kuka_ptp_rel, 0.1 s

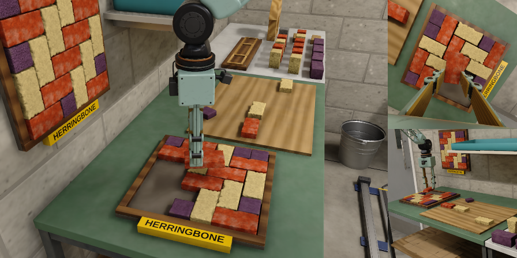R joints -11 40 91 -1 50 -10, 845 158 114, -1 -1 -100, -36 93 -1, 51. Torso joints 29. Base. Camera 621 846 622, 27 -81 -52, -95 -32 1

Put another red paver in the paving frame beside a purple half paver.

PTP_REL {A1 -0.91, A2 1.11, A3 -1.95, A4 -0.10, A5 0.74, A6 4.73}
GRIP(40.2)
